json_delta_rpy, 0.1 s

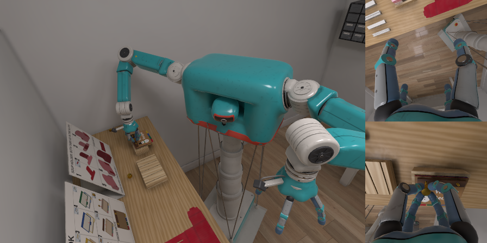R 260 -484 100, 0 0 -100, -94 -35 0, 14, tips 0 -14 123, 14 0 123, 0 14 123, -13 0 123. L 410 336 355, 0 0 -100, 0 -100 0, 126, tips 0 73 123, 73 0 123, 0 -73 123, -73 0 123. Base. Camera 766 334 851, -61 -53 -59, -59 80 -11

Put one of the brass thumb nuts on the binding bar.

{"right": {"position": {"x": -0.1, "y": 0.3, "z": -5.5}, "grip": 0.00}}
